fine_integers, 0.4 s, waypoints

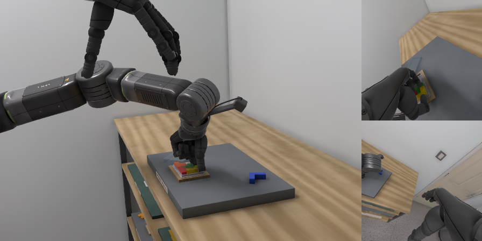R 508 -239 339, 0 0 -100, 100 0 0, 96, tips 15 -12 123, 21 106 124, 4 106 125, -13 107 122, -28 104 102. L 616 127 41, 2 0 -100, 22 -98 0, 12, tips 18 -28 107, 17 -64 109, 6 -45 62, -10 -43 56, -22 -42 51. Camera 562 -812 401, 2 97 -24, 100 -4 -6
50842,-23853,33921,-22196,-22197,22,9600,1494,-1202,12307,2112,10563,12425,394,10632,12533,-1255,10667,12163,-2815,10435,10224,61606,12723,4068,31224,3445,261,1164,1780,-2792,10712,1749,-6383,10853,625,-4528,6248,-971,-4251,5602,-2195,-4196,5054

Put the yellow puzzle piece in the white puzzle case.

50841,-23844,33923,-22206,-22212,21,9600,1492,-1200,12307,2113,10562,12425,393,10631,12533,-1256,10666,12164,-2815,10434,10224,61698,12717,4062,31220,3445,253,1516,1767,-2510,10699,1753,-6636,10854,626,-4443,6295,-979,-4266,5592,-2146,-4157,5073
